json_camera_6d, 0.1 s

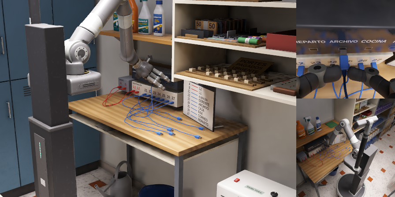R 52 -99 2438, 62 59 52, 56 13 -82, 7, tips 0 -18 159, 30 95 176, 0 13 160, -30 95 176. Camera 1544, 0 -96 -27
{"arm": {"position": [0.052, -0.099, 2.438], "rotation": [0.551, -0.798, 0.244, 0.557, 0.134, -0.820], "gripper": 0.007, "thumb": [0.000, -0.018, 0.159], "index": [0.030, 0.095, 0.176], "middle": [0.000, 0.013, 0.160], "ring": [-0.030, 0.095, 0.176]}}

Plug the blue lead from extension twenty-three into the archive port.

{"arm": {"position": [0.055, -0.101, 2.440], "rotation": [0.550, -0.798, 0.246, 0.559, 0.134, -0.818], "gripper": 0.000, "thumb": [0.000, -0.005, 0.151], "index": [0.030, 0.096, 0.176], "middle": [0.000, -0.006, 0.149], "ring": [-0.030, 0.095, 0.176]}}
